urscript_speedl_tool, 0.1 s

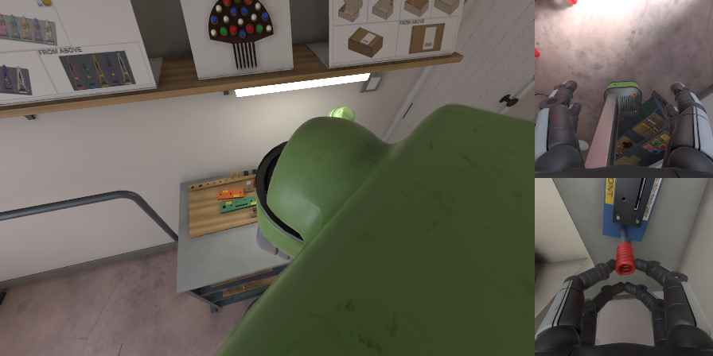R 352 677 644, 30 95 4, -10 -1 99, 20, tips 18 -16 147, 18 21 147, -18 6 143, -18 -5 143. L -299 603 -562, 0 100 0, -82 0 58, 126, tips 18 74 147, 18 -74 147, -18 -74 147, -18 74 147. Base. Head -60 52. Camera 1662, 0 78 62, 100 0 0

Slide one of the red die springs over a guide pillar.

speedl(in_tool([0.021, -0.001, 0.054, 0.00, 0.00, 0.00]), a=5) # right
rq_move(245) # right
set_thumb([0.000, 0.000, 0.000]) # right
set_index([0.000, 0.000, 0.000]) # right
set_middle([0.000, 0.000, 0.000]) # right
set_ring([0.000, 0.000, 0.000]) # right
speedl(in_tool([0.000, 0.000, 0.000, 0.00, 0.00, 0.00]), a=5) # left
rq_move(0) # left
set_thumb([0.000, 0.000, 0.000]) # left
set_index([0.000, 0.000, 0.000]) # left
set_middle([0.000, 0.000, 0.000]) # left
set_ring([0.000, 0.000, 0.000]) # left
set_base([0.000, 0.000, 0.00])
set_head([0.00, 0.00])
